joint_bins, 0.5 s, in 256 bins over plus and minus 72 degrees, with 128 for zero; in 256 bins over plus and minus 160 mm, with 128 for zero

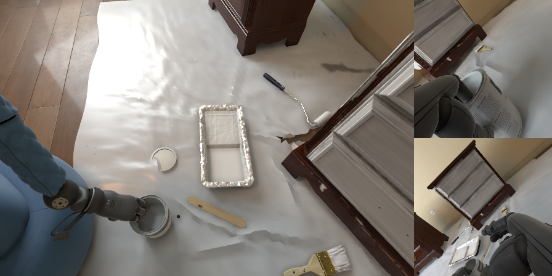R joints 52 44 -81 83 -16 39 131, 432 -79 370, -55 81 -20, 84 53 -13, 96, tips 17 -13 122, 29 106 123, 6 107 125, -18 107 121. L joints 4 11 -23 56 90 37 -44, 329 297 92, 13 8 -99, -85 -50 -16, 0, tips 17 -33 123, 24 -48 124, 6 -48 122, -13 -54 121. Torso joints 8. Camera 552 329 761, -26 43 -87, 83 56 3

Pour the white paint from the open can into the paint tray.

128 128 128 127 128 128 128 255 128 128 128 128 128 128 128 128 128 128 128 128 114 131 142 165 162 132 104 0 128 128 128 128 128 128 128 128 128 128 128 128 129
